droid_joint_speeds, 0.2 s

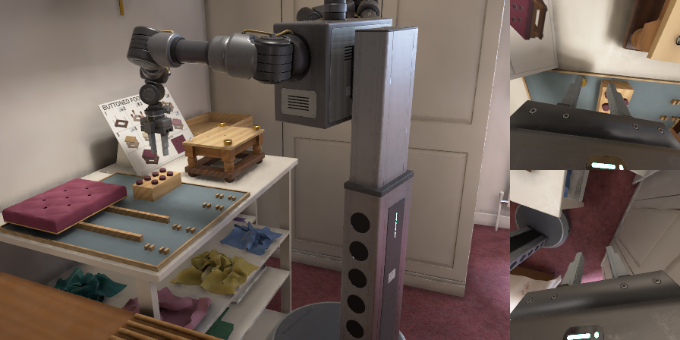R joints 126 57 -124 121 -78 15 -79, 430 -400 252, 0 0 -100, 75 -66 0, 41. L joints 97 21 -120 74 -65 15 64, 611 238 112, -1 -2 -100, -99 -17 2, 45. Torso joints 770. Base. Camera -684 1167 575, 63 -70 -33, -75 -66 -3

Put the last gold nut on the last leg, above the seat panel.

[0.00, 0.00, 0.00, 0.00, 0.00, 0.00, 0.00, 0.62, -0.28, 0.06, -0.10, -0.48, 0.17, -0.03, -0.15, 0.59, 0.000, 0.000, 0.000, 0.00]
